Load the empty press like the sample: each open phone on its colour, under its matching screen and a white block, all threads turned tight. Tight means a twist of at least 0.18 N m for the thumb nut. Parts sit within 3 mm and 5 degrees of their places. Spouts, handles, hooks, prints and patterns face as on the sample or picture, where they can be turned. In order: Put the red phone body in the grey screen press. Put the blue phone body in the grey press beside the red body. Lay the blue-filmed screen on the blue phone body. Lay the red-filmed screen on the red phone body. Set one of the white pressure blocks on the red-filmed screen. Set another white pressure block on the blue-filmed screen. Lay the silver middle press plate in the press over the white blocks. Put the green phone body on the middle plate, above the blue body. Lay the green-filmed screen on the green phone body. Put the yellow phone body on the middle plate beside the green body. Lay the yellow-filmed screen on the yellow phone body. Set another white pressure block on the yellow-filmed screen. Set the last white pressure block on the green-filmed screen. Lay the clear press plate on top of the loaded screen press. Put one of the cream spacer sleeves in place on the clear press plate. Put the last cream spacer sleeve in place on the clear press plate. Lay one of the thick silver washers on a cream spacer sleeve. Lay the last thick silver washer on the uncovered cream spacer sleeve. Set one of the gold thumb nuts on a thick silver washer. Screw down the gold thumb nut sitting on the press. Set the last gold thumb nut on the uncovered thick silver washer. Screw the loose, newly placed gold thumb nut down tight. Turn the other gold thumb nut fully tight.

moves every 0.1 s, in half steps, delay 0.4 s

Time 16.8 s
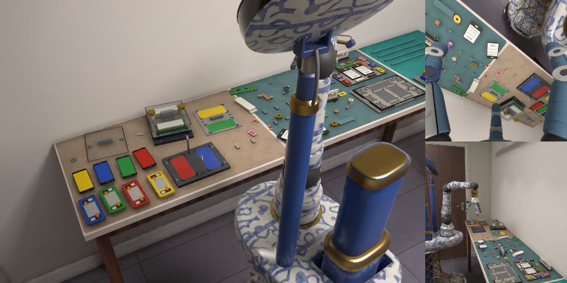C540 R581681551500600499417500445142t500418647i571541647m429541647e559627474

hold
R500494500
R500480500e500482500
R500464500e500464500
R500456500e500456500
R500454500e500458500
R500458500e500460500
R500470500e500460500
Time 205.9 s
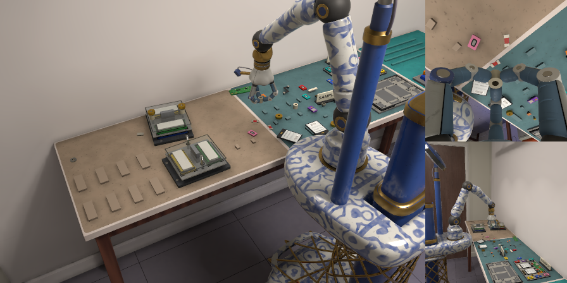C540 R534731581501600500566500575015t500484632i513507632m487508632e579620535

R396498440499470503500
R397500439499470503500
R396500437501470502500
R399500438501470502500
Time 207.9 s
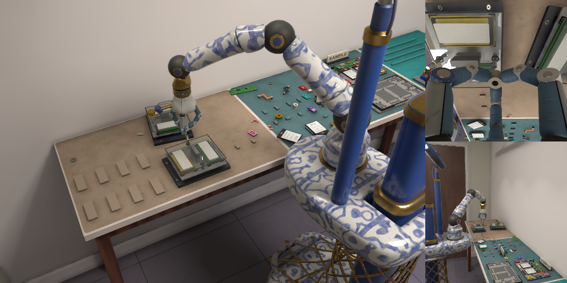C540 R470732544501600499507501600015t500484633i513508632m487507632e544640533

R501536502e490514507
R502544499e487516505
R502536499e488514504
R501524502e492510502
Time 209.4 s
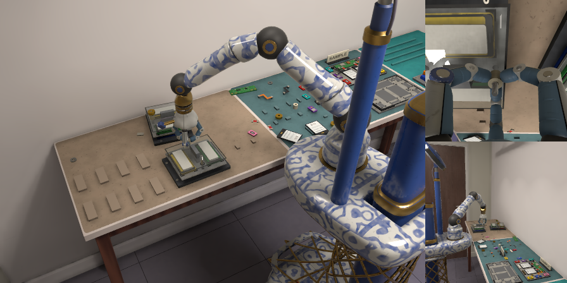C540 R471747544501600499507501600015t500484632i513507632m487507631e541645536

R500484500500496500500t500495500i504503500m496502500
R504470503500496500500t500494500i506504500m495503500
R509460504500500500500
R530460518500508500500t500498500i503502501m497502501
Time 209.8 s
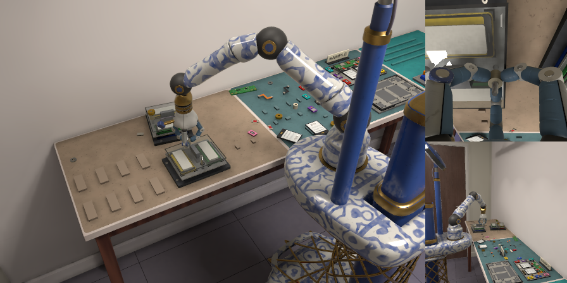C540 R471747544502600499510501599018t500482632i515508632m485508632e540645535

R557468535500516500500m498501501
R583478553500522500500
R598484561500528500500
R602488564500530500500
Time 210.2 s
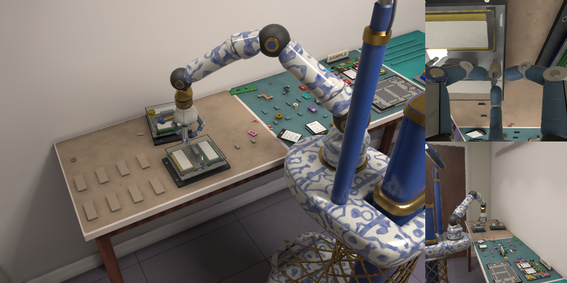C540 R472740545502600499509501600030t500476632i520511632m481511632e545641535

R602492564500528500500
R605494564499528498500
R605498564501530497500
R603500565501530497500
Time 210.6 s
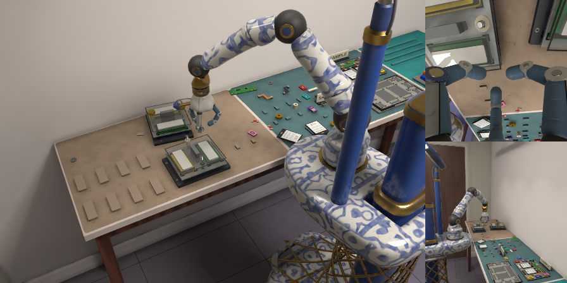C540 R491736557501600499527501596032t500476632i521512633m480512633e559630537

R606502566501530497500
R606504566500528500500
R605506564500528500500
R605508564501530497500
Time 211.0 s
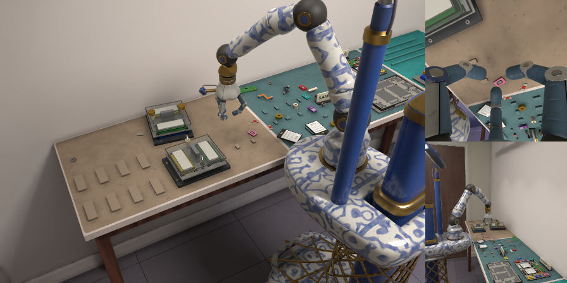C540 R514735571500600499548501588032t500476632i521512633m480512633e571624538

R603510565501530497500
R603512565501528497500
R605516564501528497500
R602522564502528499500e529510537
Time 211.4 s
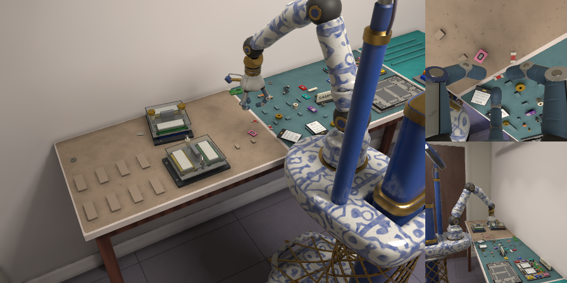C540 R537736585500600499567501575032t500476632i521512633m480512633e580622540

R602528564502530499500
R591534556502526499500
R580542548502522499500
R555540534502514499500
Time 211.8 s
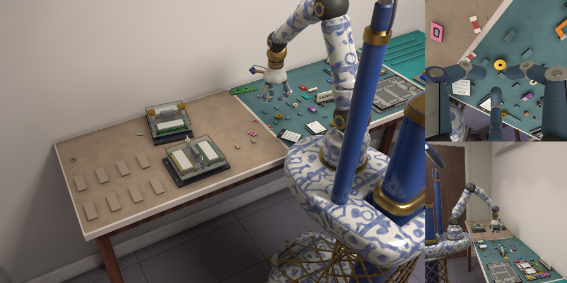C540 R560739600500600498582501558032t500476632i521512633m480512633e586623547

R527534517501508497500
R509520504
hold
hold
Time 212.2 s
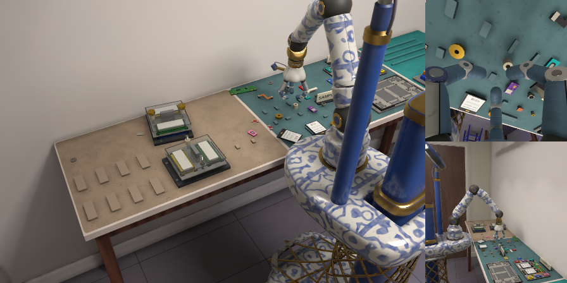C540 R579748611500600499591501542032t500476632i521512633m480512633e590628557

hold
hold
hold
R498510501501500502500
